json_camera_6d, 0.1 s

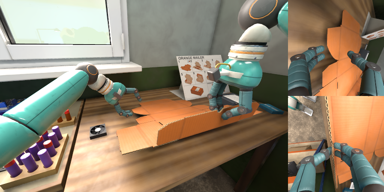R 220 47 317, -2 89 46, -32 -44 84, 0, tips 0 -14 143, 12 1 145, -12 1 145. L -45 46 505, 59 50 63, 60 -80 6, 59, tips 0 39 146, 12 -37 146, -12 -37 146. Base. Head 9 24. Camera 318, 0 -92 -40
{"right": {"position": [0.220, 0.047, 0.317], "rotation": [-0.947, 0.132, -0.294, -0.322, -0.440, 0.839], "gripper": 0.000, "thumb": [0.000, -0.014, 0.143], "index": [0.012, 0.001, 0.145], "middle": [-0.012, 0.001, 0.145]}, "left": {"position": [-0.045, 0.046, 0.505], "rotation": [-0.535, -0.346, 0.771, 0.603, -0.795, 0.061], "gripper": 0.059, "thumb": [0.000, 0.039, 0.146], "index": [0.012, -0.037, 0.146], "middle": [-0.012, -0.037, 0.146]}, "base": [0.000, 0.000, 0.000], "head": [0.163, 0.413]}

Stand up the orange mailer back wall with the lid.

{"right": {"position": [0.220, 0.048, 0.317], "rotation": [-0.947, 0.132, -0.294, -0.322, -0.439, 0.839], "gripper": 0.000, "thumb": [0.000, 0.003, 0.136], "index": [0.012, -0.014, 0.137], "middle": [-0.012, -0.014, 0.137]}, "left": {"position": [-0.043, 0.058, 0.509], "rotation": [-0.534, -0.345, 0.771, 0.603, -0.795, 0.061], "gripper": 0.059, "thumb": [0.000, 0.039, 0.145], "index": [0.012, -0.038, 0.146], "middle": [-0.012, -0.037, 0.146]}, "base": [0.000, 0.000, 0.000], "head": [0.163, 0.413]}
